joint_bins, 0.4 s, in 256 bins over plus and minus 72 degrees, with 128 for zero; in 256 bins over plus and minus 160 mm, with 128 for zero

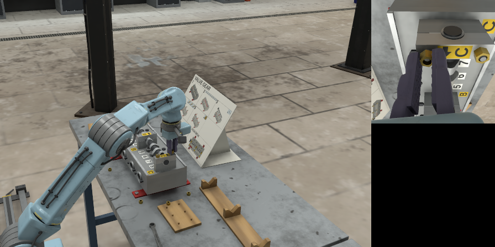R joints 5 39 46 70 -58 99 -96, 601 192 186, -1 -1 -100, -97 -24 1, 12. Torso joints 439. Base. Camera 83 -1005 922, 39 81 -43, 90 -43 1

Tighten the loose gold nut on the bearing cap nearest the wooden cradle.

123 127 120 127 133 126 187 1 128 128 128 128
